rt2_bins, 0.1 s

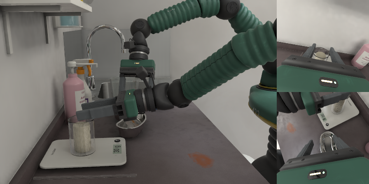R 612 23 109, 8 45 -89, 98 -18 0, 80. L 746 175 134, 98 0 -18, 0 -100 0, 58. Camera 594 886 359, 1 -97 -24, -100 0 -1

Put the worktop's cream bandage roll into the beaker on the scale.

0 128 128 128 128 128 128 70 115 128 136 128 128 128 70
